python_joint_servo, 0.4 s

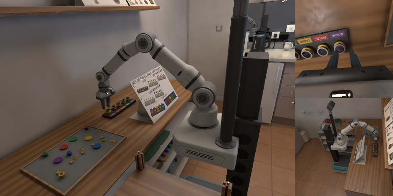R joints -6 43 85 -2 46 15, 698 61 82, 12 -2 -99, 13 99 0, 31. Torso joints 484. Base. Camera -134 900 625, 47 -79 -40, -87 -48 -8
arm.servo_j([-0.106, 0.751, 1.480, -0.040, 0.798, 0.263])
arm.gripper.move(0.031)
torso.move(0.484)
base.move(0.000, 0.000, 0.000)

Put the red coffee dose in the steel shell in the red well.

arm.servo_j([-0.235, 0.816, 1.342, -0.029, 0.924, 0.383])
arm.gripper.move(0.040)
